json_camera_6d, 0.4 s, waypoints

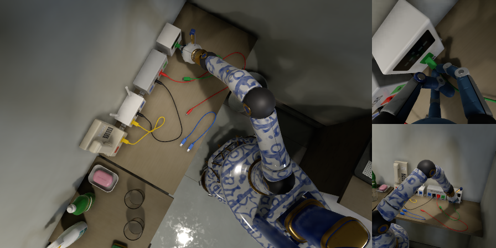R -17 -345 1357, -43 -41 80, 81 22 54, 19, tips 0 29 102, 6 10 145, -8 9 145. Base. Camera 1360, -1 -11 -99
{"arm": {"position": [-0.017, -0.345, 1.357], "rotation": [0.399, -0.884, -0.243, 0.812, 0.217, 0.542], "gripper": 0.019, "thumb": [0.000, 0.029, 0.102], "index": [0.006, 0.010, 0.145], "middle": [-0.008, 0.009, 0.145]}, "base": [0.000, 0.000, 0.000]}

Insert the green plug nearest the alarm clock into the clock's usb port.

{"arm": {"position": [-0.027, -0.348, 1.358], "rotation": [0.398, -0.884, -0.244, 0.806, 0.210, 0.554], "gripper": 0.021, "thumb": [0.000, 0.029, 0.103], "index": [-0.013, -0.004, 0.132], "middle": [0.013, -0.005, 0.130]}, "base": [0.000, 0.000, 0.000]}
